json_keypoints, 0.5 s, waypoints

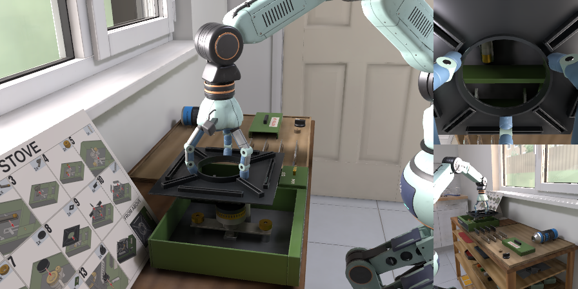R 476 327 129, 1 -1 -100, 86 -52 1, 104, tips 0 -61 147, 50 29 147, -52 30 147. Base. Camera 297 1123 497, 21 -91 -37, -98 -22 -3
{"arm": {"points": [475.2, 328.9, 249.1, 423.0, 359.2, 128.4, 529.0, 295.5, 129.9], "thumb": [0.0, -61.4, 146.8], "index": [50.5, 29.5, 146.5], "middle": [-51.5, 30.1, 146.8]}, "base": [0.0, 0.0, 0.000]}

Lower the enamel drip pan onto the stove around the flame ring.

{"arm": {"points": [441.9, 413.1, 230.4, 395.7, 440.3, 110.0, 489.3, 384.1, 110.9], "thumb": [0.0, -30.5, 143.9], "index": [10.5, 7.5, 136.5], "middle": [-11.5, 8.1, 137.8]}}
